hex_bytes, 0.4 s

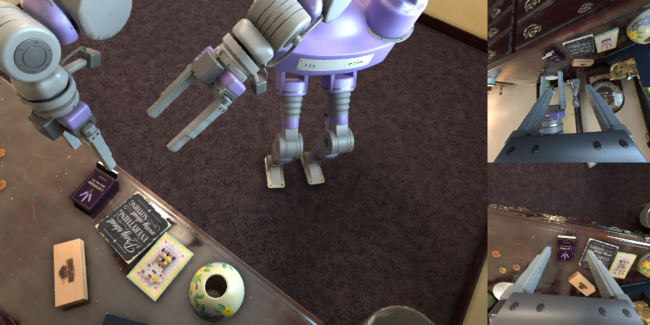R -250 507 297, 0 100 -2, 86 -1 -51, 72. L -109 436 307, -72 53 -44, 52 -1 -85, 66. Camera 616, 3 87 49, 100 -4 0

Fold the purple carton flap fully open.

done
